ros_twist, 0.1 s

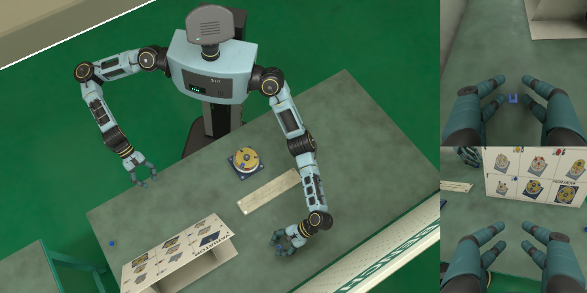R 496 -149 140, 44 62 -64, 82 -58 0, 26, tips 19 -21 131, 19 21 131, -19 21 131, -19 -21 131. L 606 402 34, 47 -52 -72, -75 -66 -1, 25, tips 18 21 131, 19 -21 131, -19 -21 131, -19 21 131. Base. Camera 831 250 1463, -38 -11 -92, -24 97 -2

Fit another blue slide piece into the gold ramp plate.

right_twist: {linear: {x: 0.000, y: 0.000, z: 0.000}, angular: {x: 0.00, y: 0.00, z: 0.00}}
right_gripper: {position: 0.026}
right_thumb: {thumb_x: 0.000, thumb_y: 0.000, thumb_z: 0.000}
right_index: {index_x: 0.000, index_y: 0.000, index_z: 0.000}
right_middle: {middle_x: 0.000, middle_y: 0.000, middle_z: 0.000}
right_ring: {ring_x: 0.000, ring_y: 0.000, ring_z: 0.000}
left_twist: {linear: {x: 0.000, y: 0.000, z: 0.000}, angular: {x: 0.00, y: 0.00, z: 0.00}}
left_gripper: {position: 0.026}
left_thumb: {thumb_x: 0.000, thumb_y: 0.000, thumb_z: 0.000}
left_index: {index_x: 0.000, index_y: 0.000, index_z: 0.000}
left_middle: {middle_x: 0.000, middle_y: 0.000, middle_z: 0.000}
left_ring: {ring_x: 0.000, ring_y: 0.000, ring_z: 0.000}
cmd_vel: {linear: {x: 0.000, y: 0.000}, angular: {z: 0.00}}
